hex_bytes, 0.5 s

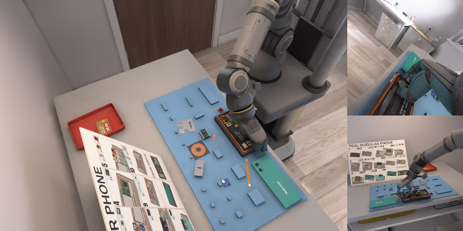R 209 643 354, 11 99 6, 45 0 -89, 2, tips 15 29 90, 15 51 92, 5 36 62. Base. Camera 1490, -3 81 59, 100 4 0

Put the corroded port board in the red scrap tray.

800800800800800800FFF8068317E98087AB7F0800800800800800800
